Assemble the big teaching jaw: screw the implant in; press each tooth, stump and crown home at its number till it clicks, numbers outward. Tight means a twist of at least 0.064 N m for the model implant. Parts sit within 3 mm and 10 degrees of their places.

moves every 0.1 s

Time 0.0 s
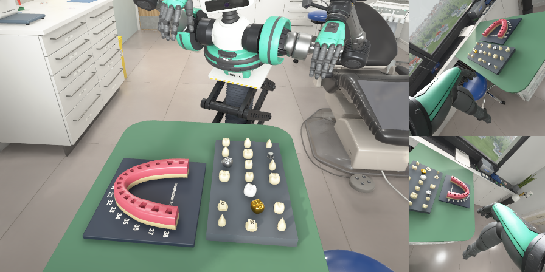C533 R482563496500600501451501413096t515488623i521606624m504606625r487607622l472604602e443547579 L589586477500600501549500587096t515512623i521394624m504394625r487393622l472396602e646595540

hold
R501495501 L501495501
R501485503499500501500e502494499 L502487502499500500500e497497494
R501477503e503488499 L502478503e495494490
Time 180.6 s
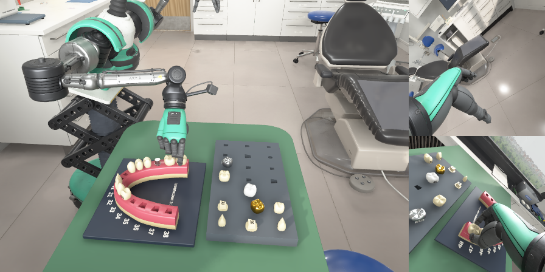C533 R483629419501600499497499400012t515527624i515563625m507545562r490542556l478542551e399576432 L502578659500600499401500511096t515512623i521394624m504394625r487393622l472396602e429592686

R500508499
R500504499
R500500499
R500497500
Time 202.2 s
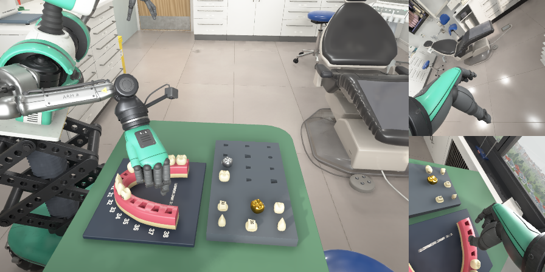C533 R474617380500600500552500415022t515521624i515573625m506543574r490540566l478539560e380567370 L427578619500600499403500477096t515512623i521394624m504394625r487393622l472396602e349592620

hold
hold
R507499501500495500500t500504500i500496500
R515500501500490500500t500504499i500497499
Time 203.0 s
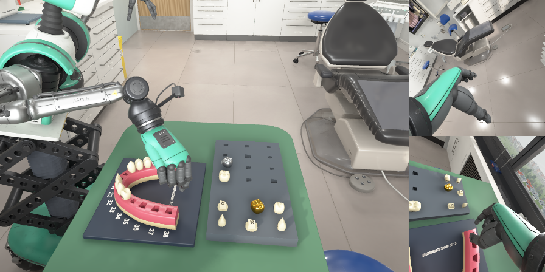C533 R485617381499600500572500430012t515528624i516567624m506543574r490540566l479539559e386569369 L427578619500600499403500477096t515512623i521394624m504394625r487393622l472396602e349592620

R529503503500481499500
R529504503500481499500t500496501
R529506503500480500500
R529508503500480500500
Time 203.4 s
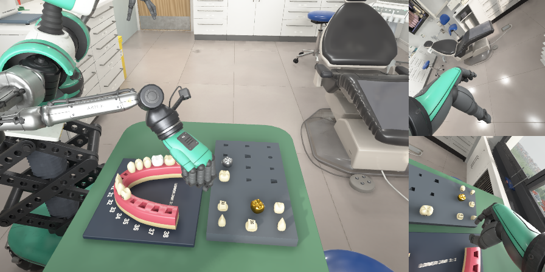C533 R497619382499600500588500452016t515525624i515568625m507543574r490540566l479539559e393571369 L427578619500600499403500477096t515512623i521394624m504394625r487393622l472396602e349592620

R529511503501481499500
R527514503501481499500
R523518503500481499500
R518520502500482499500
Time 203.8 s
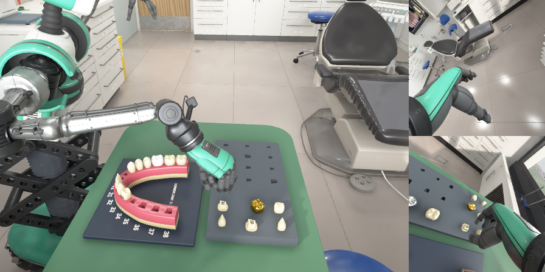C533 R508624383500600500598500478016t515525624i515568625m507543574r490540566l479539560e401575369 L427578619500600499403500477096t515512623i521394624m504394625r487393622l472396602e349592620

R511520501500487500500
R504516500500493500500
R501510500500497499500
R500503500
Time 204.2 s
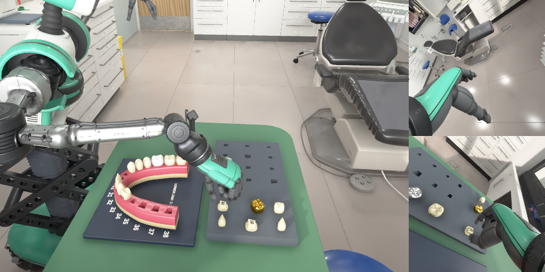C533 R511631383500600500600500491016t515525624i515568625m507543574r490540566l479539560e403576370 L427578619500600499403500477096t515512623i521394624m504394625r487393622l472396602e349592620

hold
hold
R499502500
R499505500
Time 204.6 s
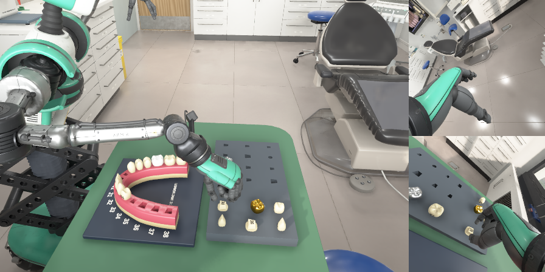C533 R511631383500600500600500491016t515525624i515568625m507543574r490540566l479539560e403576370 L427578619500600499403500477096t515512623i521394624m504394625r487393622l472396602e349592620

R499508500
R500509500
R500509500
R500506500
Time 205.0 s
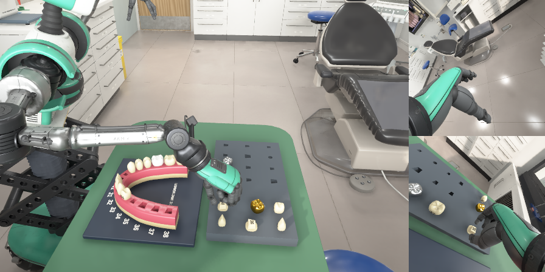C533 R511635383500600500600500491016t515525624i515568625m507543574r490540566l479539560e403576370 L427578619500600499403500477096t515512623i521394624m504394625r487393622l472396602e349592620

R500503500
hold
hold
Rt500504500i500498500
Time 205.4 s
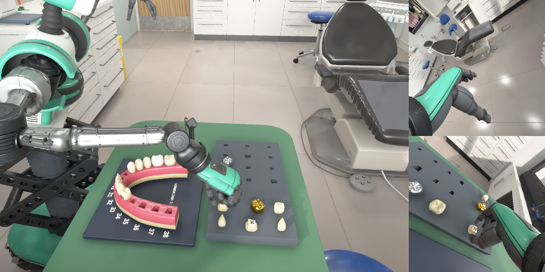C533 R511636383500600500600500491016t515525624i515568625m507543574r490540566l479539560e403576370 L427578619500600499403500477096t515512623i521394624m504394625r487393622l472396602e349592620

Rt500506500i500496500
Rt500506500i500496500
Rt500505500i500495500
Rt500504500i501495500
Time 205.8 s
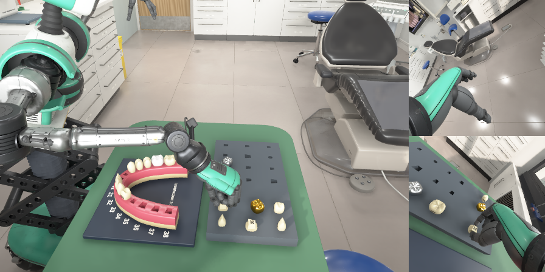C533 R511636383500600500600500491006t515532625i515563625m507543574r490540566l479539560e403576370 L427578619500600499403500477096t515512623i521394624m504394625r487393622l472396602e349592620

Rt500504500i501495500
Rt500505500i501495500
Rt500501500i500499500
Rt500507498i500494498m500500499r500500499l500500499
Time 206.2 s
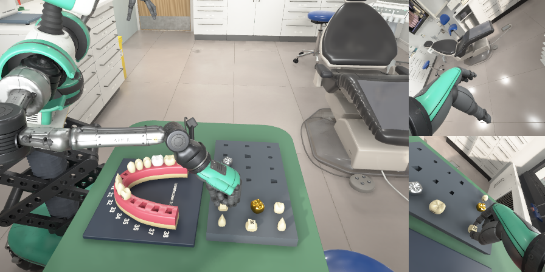C533 R511636383500600500600500491004t515533625i516561626m507543574r490540566l479539559e403576370 L427578619500600499403500477096t515512623i521394624m504394625r487393622l472396602e349592620

Rt501514495i502487495m500500497r500500497l500500497
Rt502518493i503484493l501500497
R500498500i503485494m500500497r500500497
R500496500i502484494m500500497r500500497l501501498
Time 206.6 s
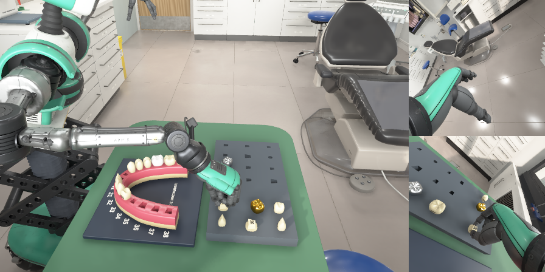C533 R511636383500600500600500491001t515535624i517559625m507543570r490540562l479539556e403576370 L427578619500600499403500477096t515512623i521394624m504394625r487393622l472396602e349592620

R501489500m500500497l501501498
R500483500500499500500m500500497r500500497l500500498
R499477500500494500500i503483494m500500497l500500498
R498476500500489501500m500500497r500501497l500500498
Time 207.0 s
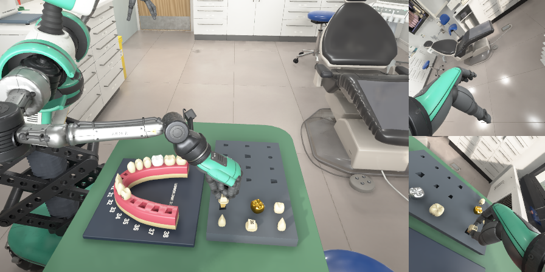C533 R511628383500600500600500496001t515535624i516559625m507544567r490540559l479540554e403576370 L427578619500600499403500477096t515512623i521394624m504394625r487393622l472396602e349592620

R496476498500484501500
R493479498501481500500m500500497r500501498l500501498
R490481497501480500500
R488482496501480500500
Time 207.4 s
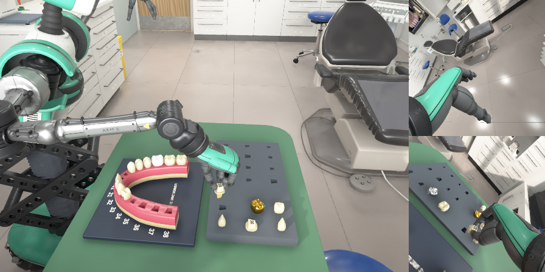C533 R508620382500600500598500522001t515535624i516559625m507544563r490541557l478541551e401575370 L427578619500600499403500477096t515512623i521394624m504394625r487393622l472396602e349592620

R486484496500480500500m500501499r500501499l500501499
R485486495500480500500
R483488495500480500500e495501499
R482490494501480500500e495503499
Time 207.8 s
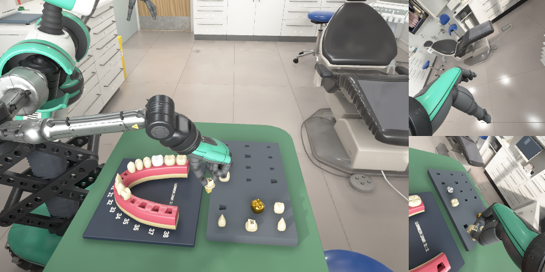C533 R502614381500600500588500548002t515535624i516559625m507545563r490542556l478542551e398574369 L427578619500600499403500477096t515512623i521394624m504394625r487393622l472396602e349592620

R481492494501480500500
R480494494500480501500
R479496494500480501500
R479498494500480500500
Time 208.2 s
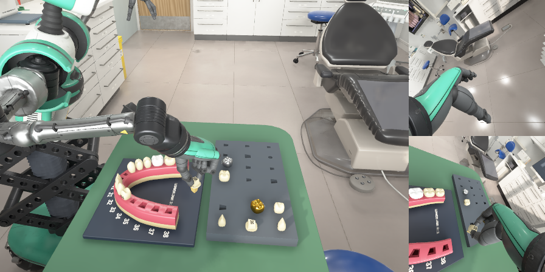C533 R493612378500600500571500571002t515535624i516559625m507545563r490542556l478542551e396574369 L427578619500600499403500477096t515512623i521394624m504394625r487393622l472396602e349592620

R479500493500480500500
R480502494500480501500
R481505494500480501500
R481508494500480501500
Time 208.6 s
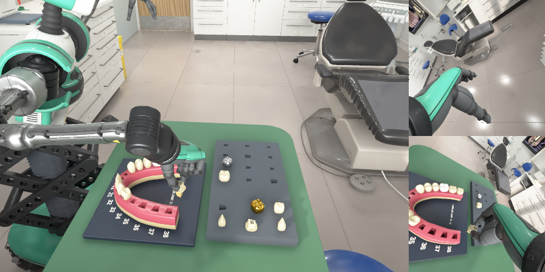C533 R485614376500600500548500588002t515535624i516559625m507545563r490542556l478542551e395574369 L427578619500600499403500477096t515512623i521394624m504394625r487393622l472396602e349592620

R482511494500480501500
R485513496500480500500
R490515497500482500500
R494514498500485501500
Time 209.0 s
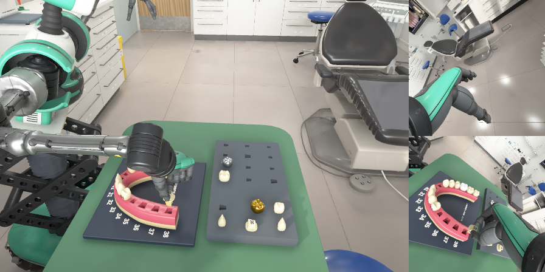C533 R480619374501600500523500597002t515535624i516559625m507545563r490542556l478542551e397575369 L427578619500600499403500477096t515512623i521394624m504394625r487393622l472396602e349592620

R497509499500491501500
hold
hold
hold
R500503501500501500500
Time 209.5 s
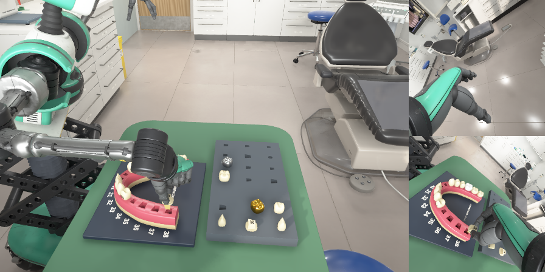C533 R479621374500600500518500598002t515535624i516559625m507545563r490542556l478542551e398575369 L427578619500600499403500477096t515512623i521394624m504394625r487393622l472396602e349592620

R500507502500502500500
R499509502500502500500
R499508501
R500509499
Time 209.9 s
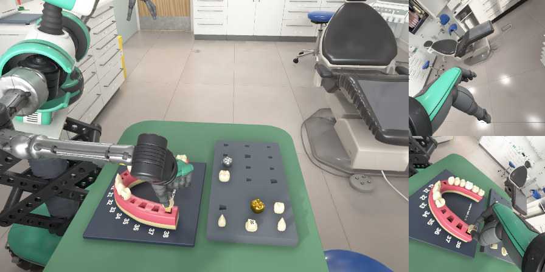C533 R479624374500600500520500598002t515535624i516559625m507545563r490542556l478542551e397575369 L427578619500600499403500477096t515512623i521394624m504394625r487393622l472396602e349592620

R500510499
R500511500
R500511500
R500510500
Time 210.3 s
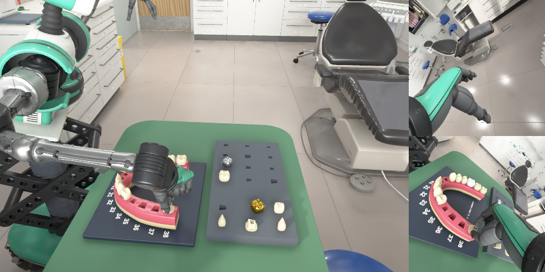C533 R479628374500600500520500598002t515535624i516559625m507545563r490542556l478542551e398575369 L427578619500600499403500477096t515512623i521394624m504394625r487393622l472396602e349592620

R500509500
R500510500
R500513500
hold
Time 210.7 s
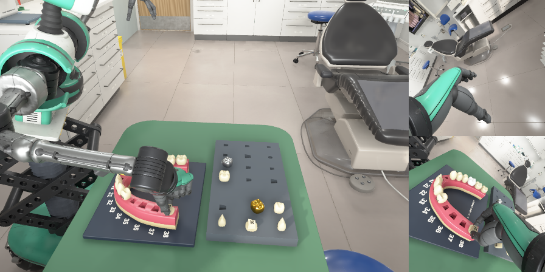C533 R479630374501600500520500598002t515534624i516558625m507545563r490542556l478542551e398575369 L427578619500600499403500477096t515512623i521394624m504394625r487393622l472396602e349592620

hold
R500507500
R500503500
R500499500
